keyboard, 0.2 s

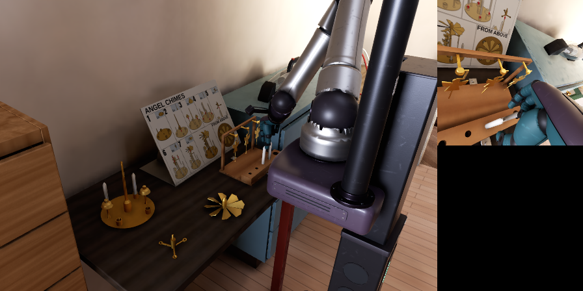R 183 616 1137, 0 100 0, -12 0 99, 28, tips 16 17 124, 15 76 125, 6 44 74, -10 40 66, -21 39 60. Base. Camera 740, 1 49 87, 100 -2 0

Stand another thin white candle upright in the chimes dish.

> f2 x1 thumb 0 2 0 index 0 -3 0
